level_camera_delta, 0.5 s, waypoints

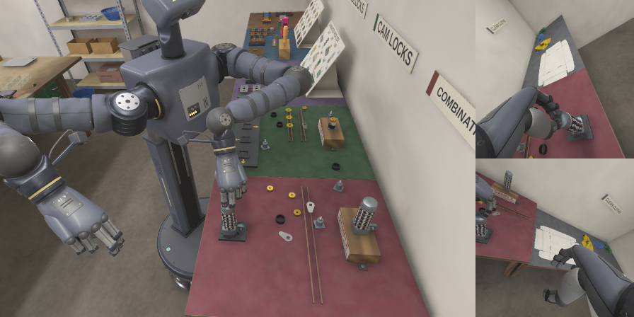R -294 481 314, 0 100 0, 86 0 -52, 48, tips 15 15 124, 24 79 126, 6 79 125, -10 40 66, -21 39 59. L -59 602 507, 0 100 -1, -22 1 98, 2, tips 15 -38 123, 24 -56 125, 6 -55 124, -10 -41 62, -22 -40 56. Camera 753, -3 66 75, 100 5 0

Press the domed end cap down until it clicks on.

R500500500500500500501t500500500i500500500m500501500r500500500l500500500 L499483501501500500503t500502501i500499501m500498501r500500502l500500502
